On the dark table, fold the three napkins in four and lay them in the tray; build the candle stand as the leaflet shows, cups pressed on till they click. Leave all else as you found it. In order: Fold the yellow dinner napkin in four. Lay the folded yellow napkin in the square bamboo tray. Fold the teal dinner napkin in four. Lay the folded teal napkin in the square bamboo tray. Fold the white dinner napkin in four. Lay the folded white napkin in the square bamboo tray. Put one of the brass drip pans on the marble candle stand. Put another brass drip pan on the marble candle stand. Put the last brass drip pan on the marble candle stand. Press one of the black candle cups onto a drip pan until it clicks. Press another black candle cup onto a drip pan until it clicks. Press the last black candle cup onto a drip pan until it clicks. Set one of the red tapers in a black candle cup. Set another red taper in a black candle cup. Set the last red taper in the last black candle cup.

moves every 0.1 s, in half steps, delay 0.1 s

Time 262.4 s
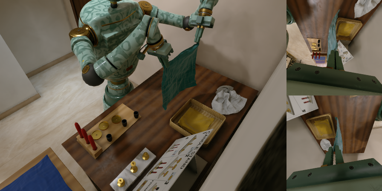C546 R525629421537592512428520566008e447618393 L569628471475582448572481434001e574636548

hold
hold
hold
hold
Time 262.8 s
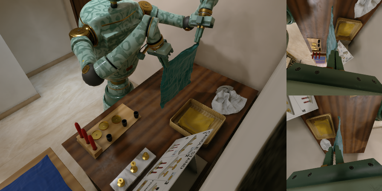C546 R525629421537592512428520567008e447617393 L569628471475582448572481434001e574636548

hold
hold
hold
hold
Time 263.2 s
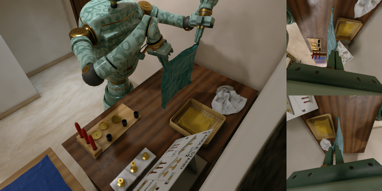C546 R525629421537592512428520567008e447618393 L569628471475582448572481434001e574636548

hold
hold
hold
hold
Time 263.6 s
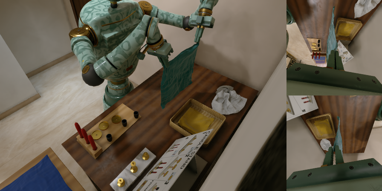C546 R525629421537592512428520567008e447618393 L569628471475582448572481434001e574636548

hold
hold
hold
hold
